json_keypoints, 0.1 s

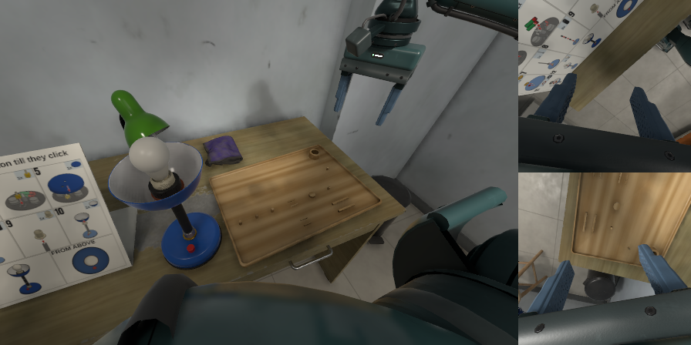R 378 -360 303, 0 0 -100, 88 48 0, 76. L 381 360 300, 1 0 -100, -86 -52 -1, 64. Base. Head -22 45. Camera 105 -30 500, 66 -26 -71, -37 -93 0
{"right": {"points": [377.6, -359.4, 422.9, 335.8, -383.0, 302.8, 420.5, -337.0, 303.0]}, "left": {"points": [379.3, 360.4, 420.4, 344.9, 338.7, 300.0, 416.6, 382.2, 300.9]}, "base": [0.0, 0.0, 0.000], "head": [-0.380, 0.784]}

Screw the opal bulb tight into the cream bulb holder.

{"done": true}
